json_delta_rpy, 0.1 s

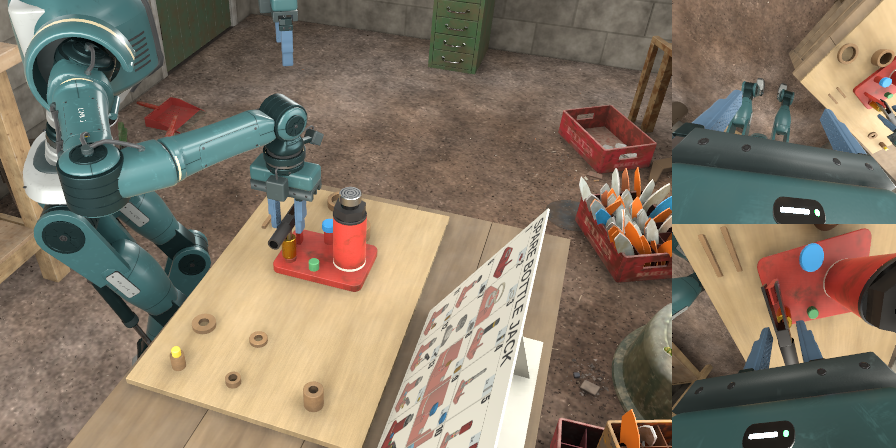R 373 -405 112, 0 0 -100, 87 -50 0, 34. L 413 -54 287, 0 0 -100, 0 -100 0, 110. Base. Camera 296 -1338 828, 14 78 -61, 99 -17 0

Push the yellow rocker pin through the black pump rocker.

{}
